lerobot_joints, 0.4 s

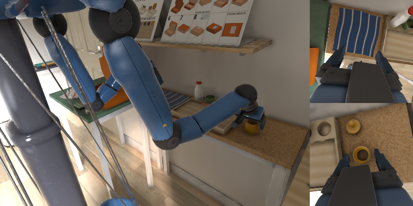R joints 23 11 98 14 -76 -23, 595 -375 49, 57 1 -82, 2 -100 0, 76. L joints -13 8 129 -7 -106 9, 516 145 170, 50 1 -86, 0 -100 -1, 94. Torso joints 670. Base. Camera -181 -608 526, 61 66 -44, 71 -70 -8
{"right_j1.pos": 22.7, "right_j2.pos": 11.1, "right_j3.pos": 97.5, "right_j4.pos": 13.7, "right_j5.pos": -76.4, "right_j6.pos": -23.2, "right_grip.pos": 81, "left_j1.pos": -12.5, "left_j2.pos": 7.6, "left_j3.pos": 128.6, "left_j4.pos": -6.8, "left_j5.pos": -106.5, "left_j6.pos": 8.8, "left_grip.pos": 100, "t1.pos": 670.4, "forward.pos": 0.0, "left.pos": 0.0, "turn_left.pos": 0.0}

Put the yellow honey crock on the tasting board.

{"right_j1.pos": 22.6, "right_j2.pos": 11.7, "right_j3.pos": 95.4, "right_j4.pos": 13.7, "right_j5.pos": -74.9, "right_j6.pos": -23.4, "right_grip.pos": 43, "left_j1.pos": -12.5, "left_j2.pos": 7.6, "left_j3.pos": 128.6, "left_j4.pos": -6.8, "left_j5.pos": -106.5, "left_j6.pos": 8.8, "left_grip.pos": 100, "t1.pos": 670.4, "forward.pos": 0.1, "left.pos": 0.0, "turn_left.pos": 0.0}
